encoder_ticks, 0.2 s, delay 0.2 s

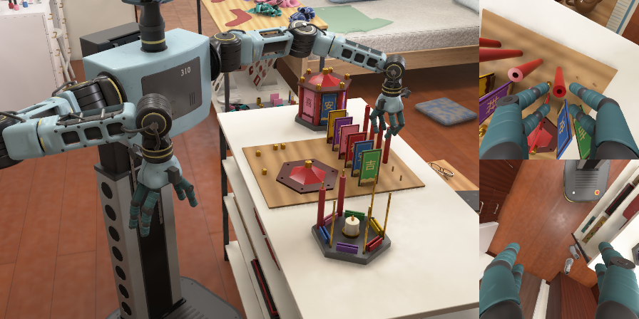R joints 117 72 -102 122 104 -98 -40, 386 -275 314, 0 0 -100, 0 100 0, 112, tips 19 -66 131, 19 66 131, -19 66 131, -19 -66 131. L joints 86 81 -104 57 -81 75 -38, 398 653 137, 0 0 -100, 97 -22 0, 28, tips 19 22 131, 19 -22 131, -19 -22 131, -19 22 131. Torso joints 736. Base. Camera 1118 -829 979, -58 63 -51, 74 68 -1
3377,2872,893,3441,3235,938,1595,112,19,-66,131,19,66,131,-19,66,131,-19,-66,131,3032,2967,864,2695,1131,2900,1616,28,19,22,131,19,-22,131,-19,-22,131,-19,22,131,736,0,0,2048

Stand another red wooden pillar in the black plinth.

3377,2872,893,3442,3235,938,1595,112,19,-66,131,19,66,131,-19,66,131,-19,-66,131,3031,2971,864,2704,1129,2898,1622,17,19,16,131,19,-18,131,-19,-17,131,-19,18,131,736,0,0,2048
